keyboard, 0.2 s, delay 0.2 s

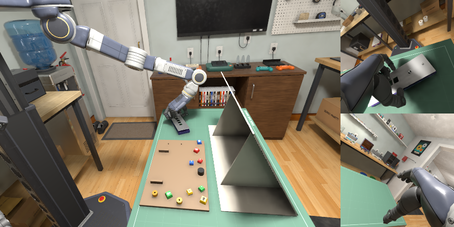R -226 221 105, 56 77 -32, 67 -64 -38, 96, tips 15 -12 123, 21 106 124, 4 106 125, -13 107 122, -28 104 102. L 2 449 733, 2 100 4, 96 -3 28, 31, tips 15 -16 108, 17 -80 109, 6 -45 63, -10 -43 56, -22 -41 51. Base. Camera 471, -4 49 87, 100 7 0

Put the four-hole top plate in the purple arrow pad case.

L> f2 x14
